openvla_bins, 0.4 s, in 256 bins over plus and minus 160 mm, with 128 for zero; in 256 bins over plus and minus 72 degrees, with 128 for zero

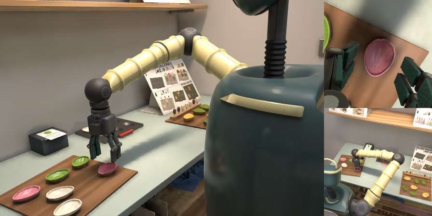R -199 164 1002, 5 95 30, 93 7 -36, 70. Base. Camera 514, -5 -96 -29

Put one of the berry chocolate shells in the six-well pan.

131 152 134 128 129 128 160 128 128 128
